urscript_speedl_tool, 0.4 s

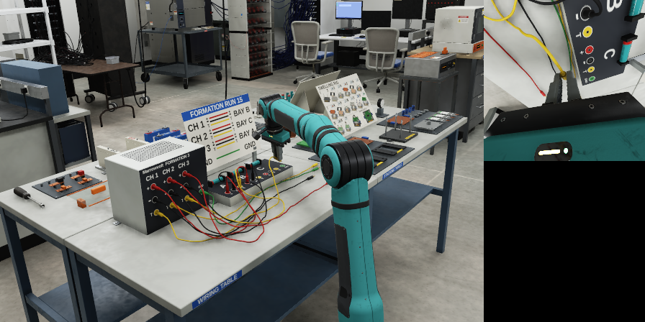R 113 655 1782, 10 97 22, -69 -10 72, 11. Camera 795, -2 35 94, 100 5 0

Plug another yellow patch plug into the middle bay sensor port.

speedl(in_tool([0.050, 0.091, 0.021, 0.03, 1.19, 0.43]), a=5)
rq_move(255)
